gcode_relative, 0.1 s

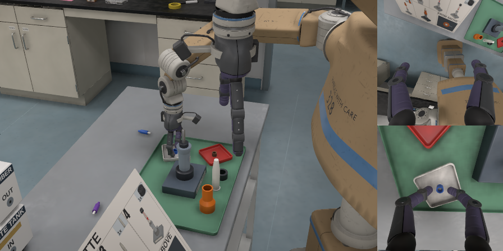R 450 -401 25, 0 0 -100, 36 93 1, 30, tips 0 -24 146, 0 23 147. L 369 176 482, 0 0 -100, 0 -100 0, 126, tips 0 75 146, 0 -74 147. Base. Camera 471 767 848, -5 -85 -53, -100 7 -2

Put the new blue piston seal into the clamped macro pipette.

T1 G91 G1 X0.0 Y0.0 Z0.0 A0.0 B0.0 C0.0 S20.2
